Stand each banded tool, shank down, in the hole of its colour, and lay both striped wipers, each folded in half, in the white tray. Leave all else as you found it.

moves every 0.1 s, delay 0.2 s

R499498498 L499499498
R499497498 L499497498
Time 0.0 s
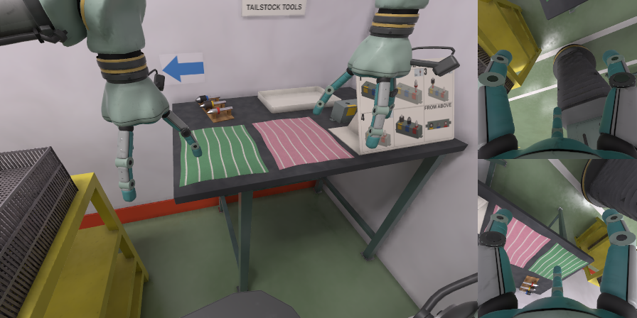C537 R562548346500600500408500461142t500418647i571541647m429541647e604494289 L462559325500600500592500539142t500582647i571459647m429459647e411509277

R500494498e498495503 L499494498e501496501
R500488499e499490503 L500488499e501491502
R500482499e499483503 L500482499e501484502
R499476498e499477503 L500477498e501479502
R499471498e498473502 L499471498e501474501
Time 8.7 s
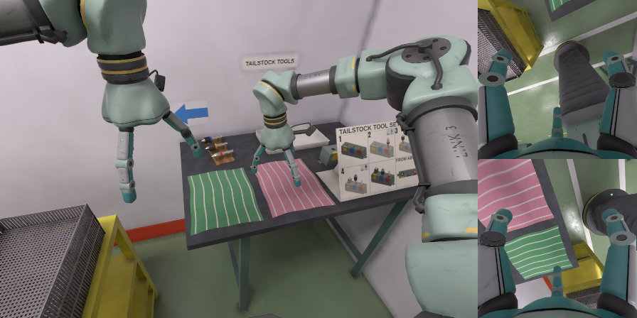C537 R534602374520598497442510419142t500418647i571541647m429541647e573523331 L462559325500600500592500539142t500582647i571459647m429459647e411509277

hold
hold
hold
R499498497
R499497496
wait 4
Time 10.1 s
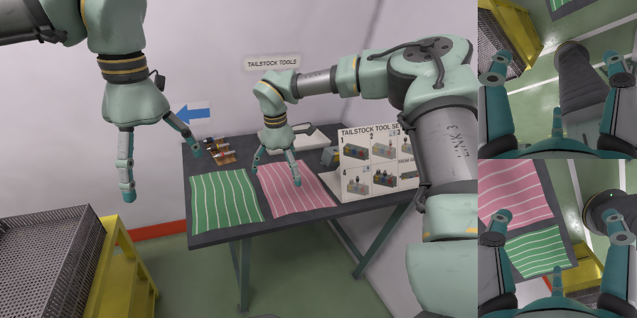C537 R534601374520598498442510419142t500418647i571541647m429541647e574523333 L462559325500600500592500539142t500582647i571459647m429459647e412509279

B544468565
L500499500 B548465571
B551464574
B551465575
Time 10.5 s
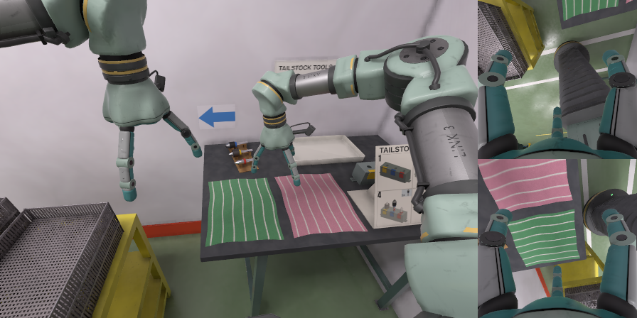C537 R533602374520598497442510419142t500418647i571541647m429541647e572523332 L462559326500600500592500539142t500582647i571459647m429459647e411509278

B549466573
B545468567
B539471558
B532476547
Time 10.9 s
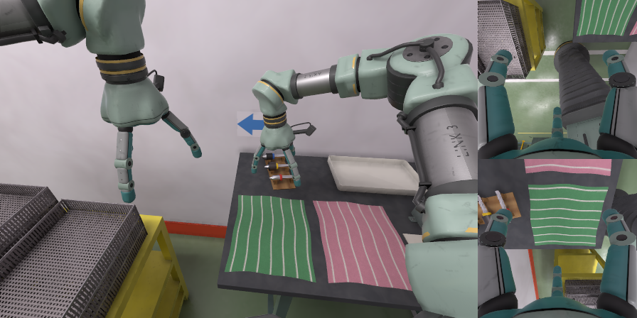C537 R533602373520598497442510419142t500418647i571541647m429541647e572522331 L462559325500600500592500539142t500582647i571459647m429459647e410509276

B523483535
B513490521
hold
hold
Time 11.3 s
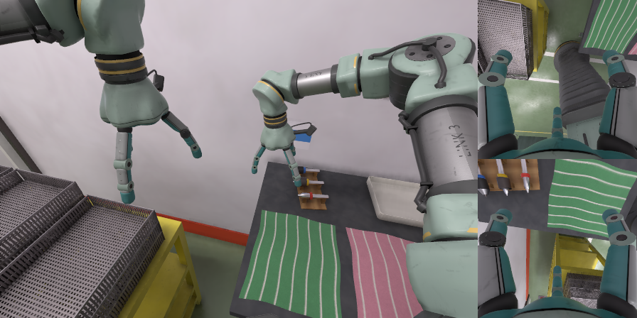C537 R534602372520598497442510419142t500418647i571541647m429541647e574522329 L462559324500600499592500539142t500582647i571459647m429459647e410509274

hold
hold
hold
hold
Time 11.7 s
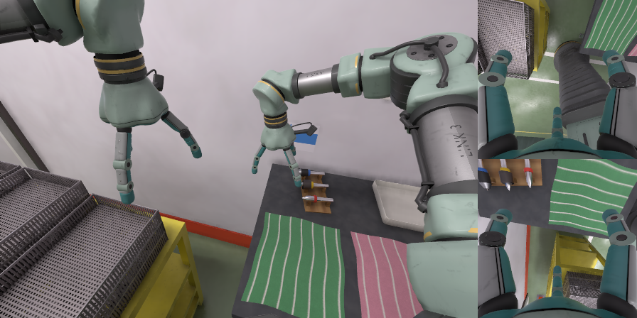C537 R534601373520598498442510419142t500418647i571541647m429541647e574522331 L462559324500600500592500539142t500582647i571459647m429459647e411509277

R499500501
hold
hold
hold
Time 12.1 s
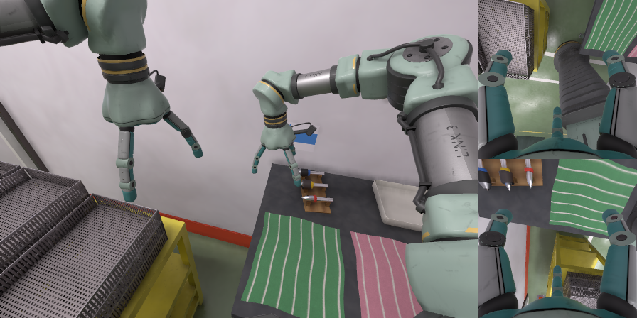C537 R534602373520598497442510419142t500418647i571541647m429541647e573523331 L462559325500600500592500539142t500582647i571459647m429459647e411509276

hold
hold
hold
R506505503t500507500i494497500m506497500e502510503
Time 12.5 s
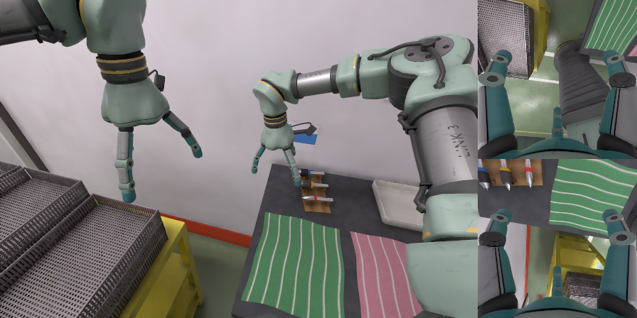C537 R534602374520598498442510419142t500418647i571541647m429541647e574523331 L462559325500600500592500539142t500582647i571459647m429459647e411509277

R513512506t500512500i490494500m510494500e508520505
R525523512t500511500i490494500m510494500e516533506
R534531517t500509499i491495499m509495499e520541506
R541538520t500506500i491495500m509495500e519542505
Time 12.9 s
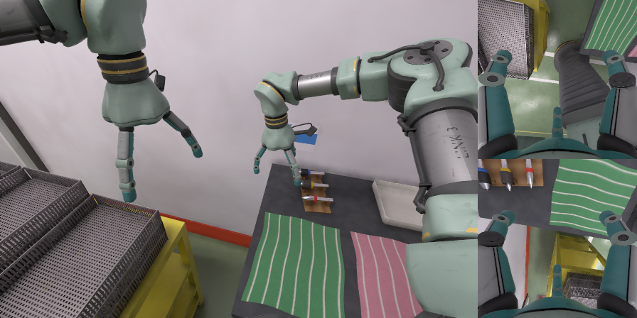C537 R535604374521598497442510419133t500425647i565537647m435537647e575525331 L462559325500600500592500539142t500582647i571459647m429459647e411509277

R543541522t500505500i490494500m510494500
R544542523t500505500i490494500m510494500
R544542523t500507500i490494500m510494500
R544541523t500508500i490494500m510494500
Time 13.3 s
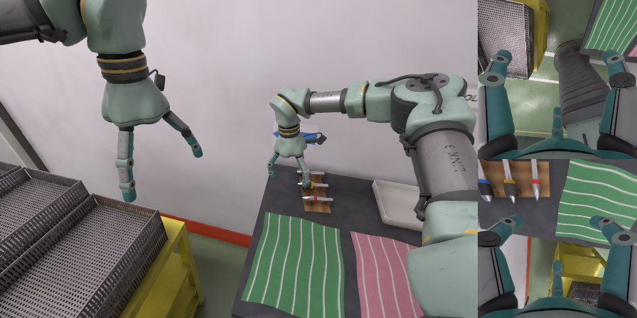C537 R547615381520598497442510419109t500435647i553531647m447531647e582537333 L462559325500600500592500539142t500582647i571459647m429459647e411509277

R543540523t500508500i491495500m509495500
R539536520t500508500i496498500m504498500
R533531517t500509500i497498500m503498500
R524523512t500509500
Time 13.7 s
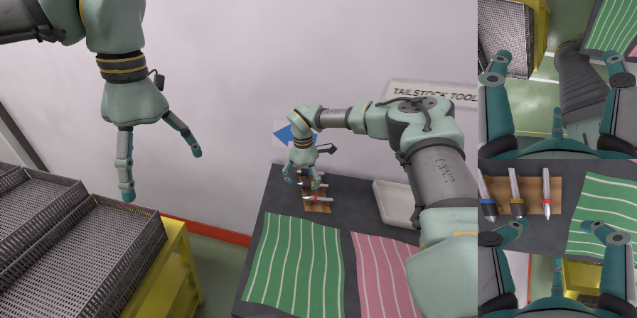C537 R562630389520598497442509419084t500444647i541524647m459524647e584547333 L462559325500600500592500539142t500582647i571459647m429459647e411509276

R516515508t500501500i494496499m506496499
R508507503t500510498i484491496m516491496
Rt500504499i497498499m503498499
R500498498501499500500t500501500i505503501m495503501
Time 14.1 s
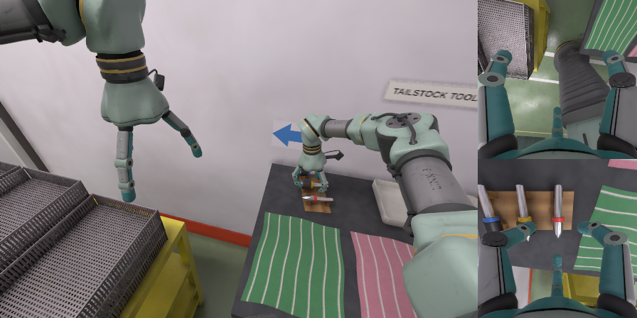C537 R572639394520598497442510419072t500454647i537521647m463521647e583554334 L462559325500600500592500539142t500582647i571459647m429459647e411509276

hold
Rt500498501
hold
hold
